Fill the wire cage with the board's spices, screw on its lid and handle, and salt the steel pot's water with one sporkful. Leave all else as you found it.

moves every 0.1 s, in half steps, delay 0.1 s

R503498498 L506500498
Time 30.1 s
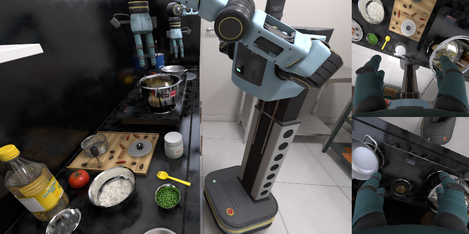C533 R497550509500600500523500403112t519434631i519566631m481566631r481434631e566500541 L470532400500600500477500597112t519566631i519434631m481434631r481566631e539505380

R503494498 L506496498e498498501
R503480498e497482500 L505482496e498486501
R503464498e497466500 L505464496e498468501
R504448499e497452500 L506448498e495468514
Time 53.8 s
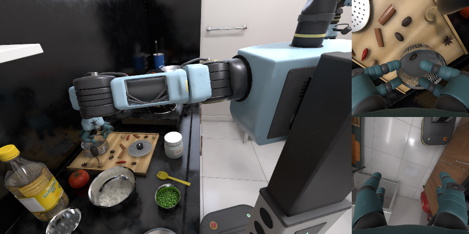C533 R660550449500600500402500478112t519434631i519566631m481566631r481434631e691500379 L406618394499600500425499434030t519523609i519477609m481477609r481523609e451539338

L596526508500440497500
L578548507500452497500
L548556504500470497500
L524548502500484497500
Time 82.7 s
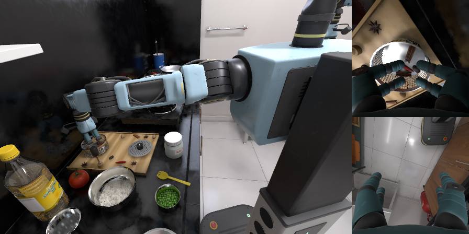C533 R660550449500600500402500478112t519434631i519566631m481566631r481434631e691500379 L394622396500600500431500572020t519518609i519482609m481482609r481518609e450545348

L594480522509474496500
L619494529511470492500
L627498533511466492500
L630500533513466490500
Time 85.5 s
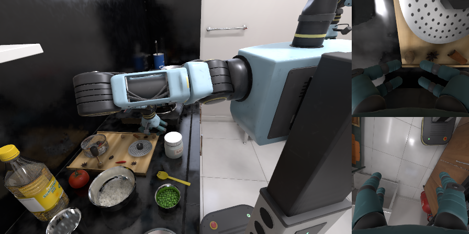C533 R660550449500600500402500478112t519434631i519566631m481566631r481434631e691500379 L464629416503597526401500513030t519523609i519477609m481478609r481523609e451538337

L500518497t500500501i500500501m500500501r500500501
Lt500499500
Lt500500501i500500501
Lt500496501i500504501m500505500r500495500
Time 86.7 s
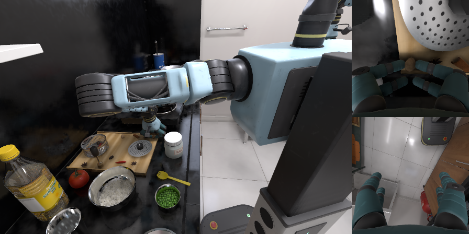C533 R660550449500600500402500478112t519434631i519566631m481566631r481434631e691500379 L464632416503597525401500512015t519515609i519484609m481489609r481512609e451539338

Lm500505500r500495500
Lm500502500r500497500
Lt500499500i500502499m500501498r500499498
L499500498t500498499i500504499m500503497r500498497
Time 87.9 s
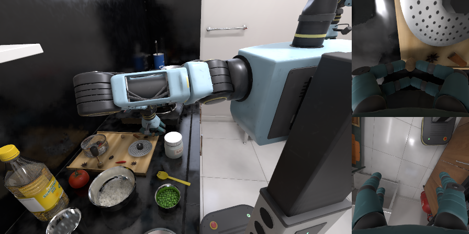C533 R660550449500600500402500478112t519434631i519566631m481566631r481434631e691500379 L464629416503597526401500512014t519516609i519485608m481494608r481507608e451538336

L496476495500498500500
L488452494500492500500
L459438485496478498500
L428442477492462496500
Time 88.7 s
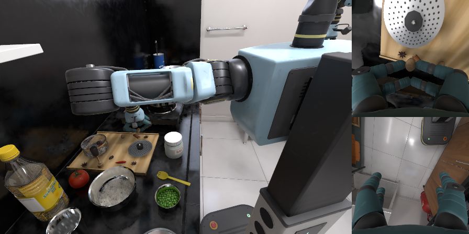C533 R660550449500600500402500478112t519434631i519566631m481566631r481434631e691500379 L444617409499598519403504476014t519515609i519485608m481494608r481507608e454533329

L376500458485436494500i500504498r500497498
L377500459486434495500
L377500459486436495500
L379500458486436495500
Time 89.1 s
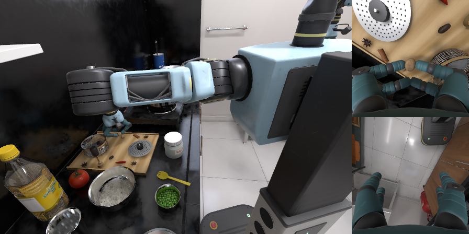C533 R660550449500600500402500478112t519434631i519566631m481566631r481434631e691500379 L421617402498599510421505439014t519515608i519485609m481494608r481507608e453534331

L385504459486440495500
L395512463488444497500
L425526473492460499500
L456536485494476502500t500498499i500503499m500502499r500498499
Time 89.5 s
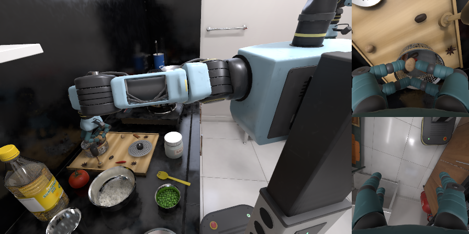C533 R660550449500600500402500478112t519434631i519566631m481566631r481434631e691500379 L400619394501600502449502414014t519515608i519485609m481494608r481507608e451539339

L482530493497490502500t500499500i500501500m500501500r500499500
Lt500501500i500499500m500499500r500501500
Lt500503500i500497500m500497500r500503500
Lt500505500i500495500m500495500r500505500
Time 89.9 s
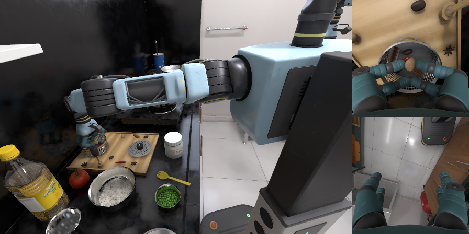C533 R660550449500600500402500478112t519434631i519566631m481566631r481434631e691500379 L397623393500600500455500411016t519516609i519484609m481493609r481508608e450543345

Lt500507500i500493500m500487500r500512500
Lt500503500i500497499
Li500499500
Li500501500m500496500r500504500
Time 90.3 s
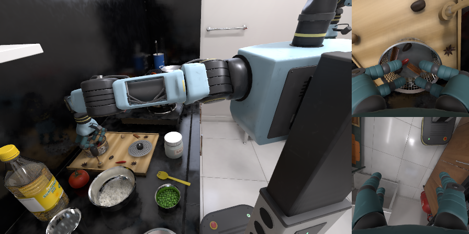C533 R660550449500600500402500478112t519434631i519566631m481566631r481434631e691500379 L397624393500600500455500411027t519521609i519479609m481482609r481518609e450543345

Lt500499500
hold
hold
hold
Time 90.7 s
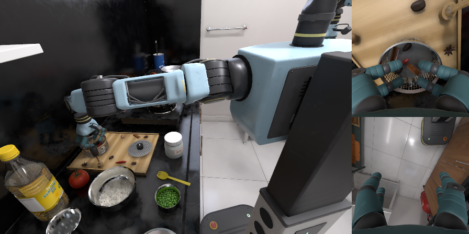C533 R660550449500600500402500478112t519434631i519566631m481566631r481434631e691500379 L397624393500600500455500411025t519520609i519479609m481480609r481520609e450543345

hold
L503498498
hold
hold
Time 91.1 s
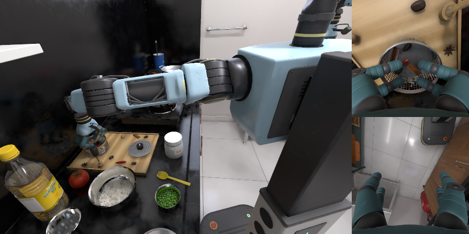C533 R660550449500600500402500478112t519434631i519566631m481566631r481434631e691500379 L397624393500600500455500411025t519520609i519479609m481480609r481520609e450543344

hold
hold
hold
hold
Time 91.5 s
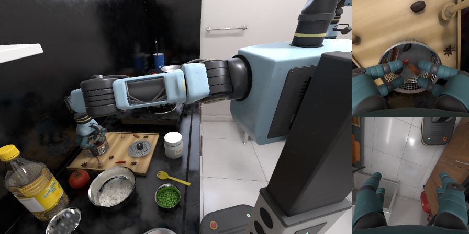C533 R660550449500600500402500478112t519434631i519566631m481566631r481434631e691500379 L397624393500600500455500411025t519520609i519479609m481480609r481520609e450543344

hold
hold
hold
hold
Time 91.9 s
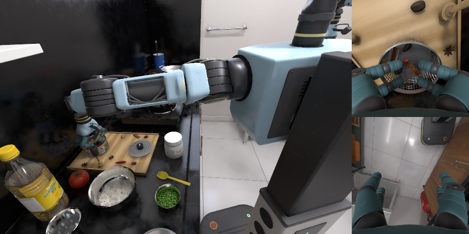C533 R660550449500600500402500478112t519434631i519566631m481566631r481434631e691500379 L397624393500600500455500411025t519520609i519479609m481480609r481520609e450543344

hold
hold
hold
hold
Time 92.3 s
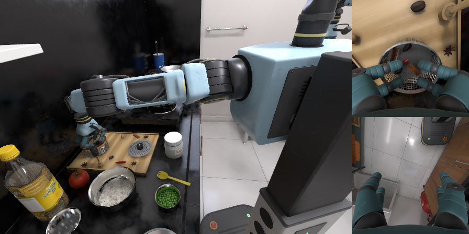C533 R660550449500600500402500478112t519434631i519566631m481566631r481434631e691500379 L397624393500600500455500411025t519520609i519479609m481480609r481520609e450543344

L502476499
L503452498
L506422495
L513406490i500501500
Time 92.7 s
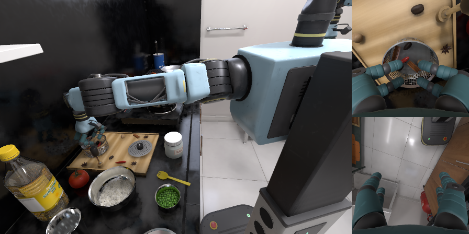C533 R660550449500600500402500478112t519434631i519566631m481566631r481434631e691500379 L397618393500600500455500411025t519520609i519479609m481480609r481520609e450541343

L536410475500498500500t500498499i500503498m500503499r500497499
L563430458500496500500t500500501i500501500m500501500r500500501e522452419
L587458443500494500500e531452407
L598482434500494497500t500500501m500499501r500501501
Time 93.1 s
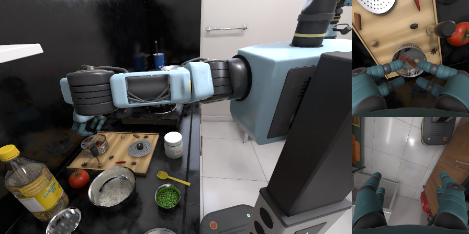C533 R660550449500600500402500478112t519434631i519566631m481566631r481434631e691500379 L404604388499600500457500410022t519520609i519481608m481481608r481519609e452534333

L603502433500494497500
L599520436499494496500
L584550445499494496500
L562578459
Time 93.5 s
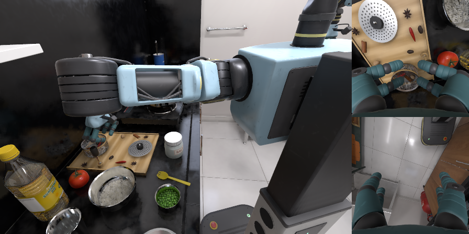C533 R660550449500600500402500478112t519434631i519566631m481566631r481434631e691500379 L422605377499600500460500408023t519519609i519481609m481481609r481520609e460525317

L536598475
L517602490
L505588496500498500500e479526526
L502564499
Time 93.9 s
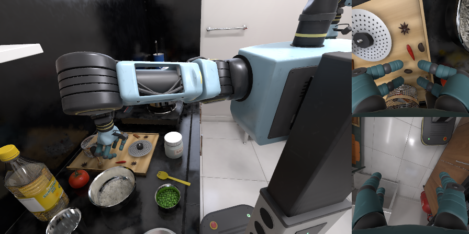C533 R660550449500600500402500478112t519434631i519566631m481566631r481434631e691500379 L428622373500600500461500408023t519519609i519481609m481481609r481520609e461525316

L500534497
L503512498500500500500
hold
hold
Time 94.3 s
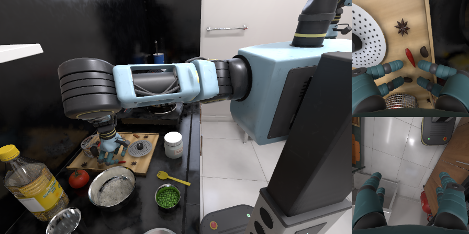C533 R660550449500600500402500478112t519434631i519566631m481566631r481434631e691500379 L428628373500600500462500408023t519519609i519481609m481481609r481520609e459528319

hold
L499510498
L497520500
L500526500
L502526499
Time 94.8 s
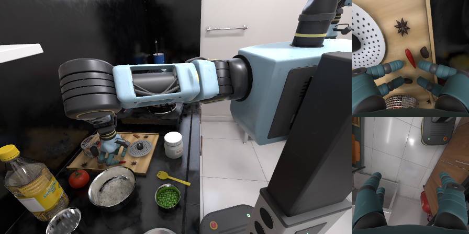C533 R660550449500600500402500478112t519434631i519566631m481566631r481434631e691500379 L428630373500600500462500408023t519519609i519481609m481481609r481520609e458528320

L502516499
hold
hold
L502500499t500495500i500505500m500505500r500495500
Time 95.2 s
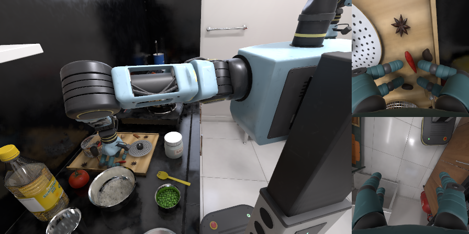C533 R660550449500600500402500478112t519434631i519566631m481566631r481434631e691500379 L428634373500600500462500408023t519519609i519481609m481481609r481520609e457530322

hold
Lt500495500i500505500m500505500r500495500
Lt500495500i500505500m500505500r500495500
Lt500495500i500505500m500505500r500495500
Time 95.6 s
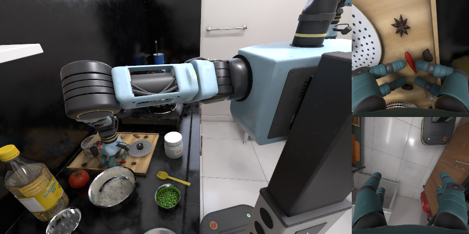C533 R660550449500600500402500478112t519434631i519566631m481566631r481434631e691500379 L428634373500600500462500408014t519515609i519485609m481485609r481516609e457530322

Lt500495500i500505500m500505500r500495500
Lt500495500i500505500m500505500r500495500
Lt500500499i500499500m500505500r500495500
Lt500501499i500499500m500505500r500495500
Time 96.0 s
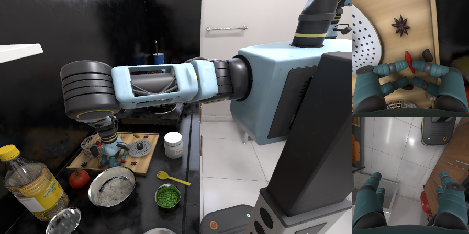C533 R660550449500600500402500478112t519434631i519566631m481566631r481434631e691500379 L428634373500600500462500408004t519510610i519489609m481490609r481510609e457530322

Lt500498499i500502499m500500499r500500499
Lt500496498i500506497m500503497r500497497
hold
hold
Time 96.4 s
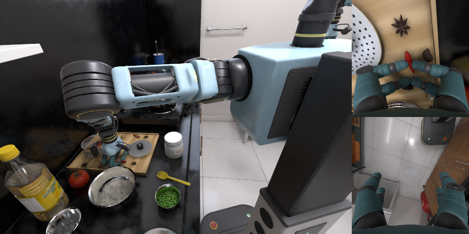C533 R660550449500600500402500478112t519434631i519566631m481566631r481434631e691500379 L428634373500600500462500408003t519509609i519489609m481493609r481508609e457530322

hold
L499498498t500498500
L499496498i500503499m500503498r500497498
Lt500497499i500504498m500504497r500496497
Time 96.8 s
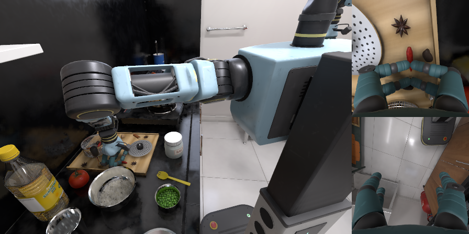C533 R660550449500600500402500478112t519434631i519566631m481566631r481434631e691500379 L428634373500600500462500408000t519507608i519492608m481494608r481507608e457530322

L502496499t500497498i500505497m500505497r500495497
L502494499t500496497i500506496
L502486499m500506496r500494496
L502478499t500495497i500507495
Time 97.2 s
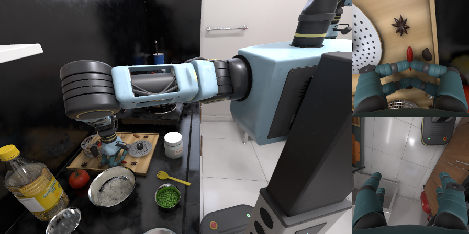C533 R660550449500600500402500478112t519434631i519566631m481566631r481434631e691500379 L428633373500600500462500408000t519507609i519492608m481494608r481506608e457529321

L502480499i500508494m500507495r500493495
hold
hold
hold
